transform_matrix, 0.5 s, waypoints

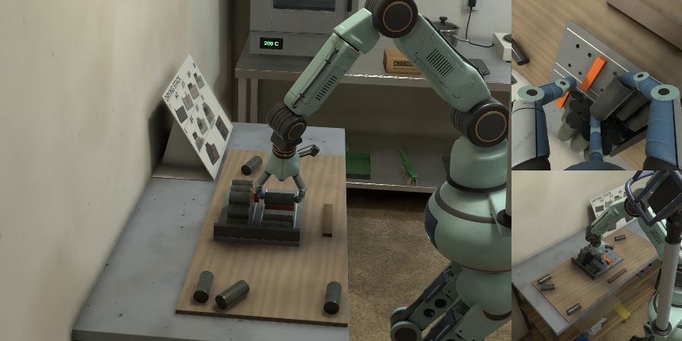R 467 38 106, 6 -37 -93, 0 93 -37, 80, tips 0 -42 146, 46 24 146, -45 23 147. Base. Camera 374 1714 993, 9 -89 -44, -99 -10 2
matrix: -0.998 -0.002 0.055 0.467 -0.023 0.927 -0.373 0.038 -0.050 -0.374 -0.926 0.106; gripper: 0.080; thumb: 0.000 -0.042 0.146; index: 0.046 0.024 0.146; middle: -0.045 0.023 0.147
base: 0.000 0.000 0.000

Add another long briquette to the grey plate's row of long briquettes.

matrix: -0.998 -0.011 0.059 0.468 -0.032 0.927 -0.373 0.042 -0.050 -0.374 -0.926 0.068; gripper: 0.066; index: 0.036 0.022 0.146; middle: -0.037 0.021 0.145
